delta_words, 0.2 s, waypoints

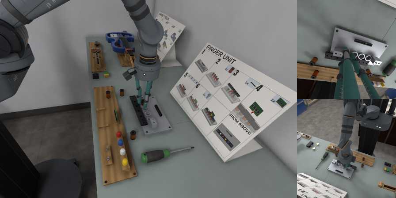R 17 453 547, -1 100 0, 98 1 -20, 26. Base. Camera 493, 5 62 78, 100 -8 0

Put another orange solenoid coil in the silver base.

R up 5 open 9 B500500500
